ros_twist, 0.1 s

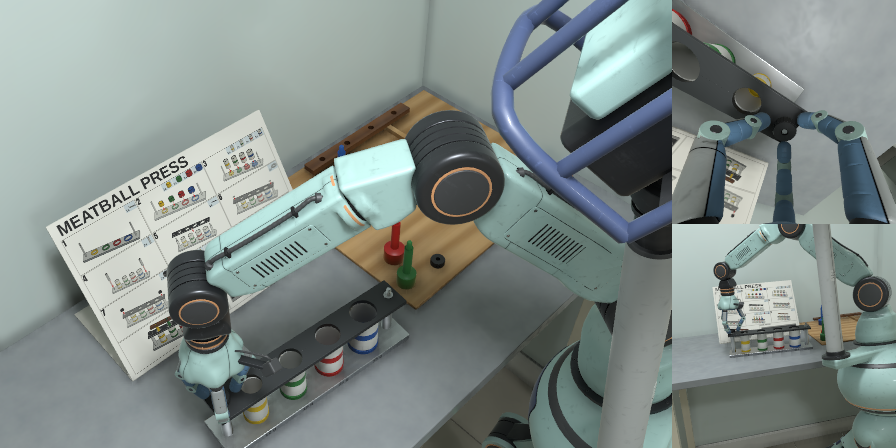R 424 381 120, 0 0 -100, 23 97 0, 37, tips 0 -26 146, 23 13 146, -22 13 146. Base. Camera -61 787 1128, 39 -57 -73, -83 -56 0

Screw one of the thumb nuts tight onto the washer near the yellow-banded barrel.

twist: {linear: {x: 0.000, y: 0.000, z: 0.000}, angular: {x: 0.01, y: 0.00, z: 2.15}}
gripper: {position: 0.037}
thumb: {thumb_x: 0.000, thumb_y: 0.000, thumb_z: 0.000}
index: {index_x: 0.000, index_y: 0.000, index_z: 0.000}
middle: {middle_x: 0.000, middle_y: 0.000, middle_z: 0.000}
cmd_vel: {linear: {x: 0.000, y: 0.000}, angular: {z: 0.00}}
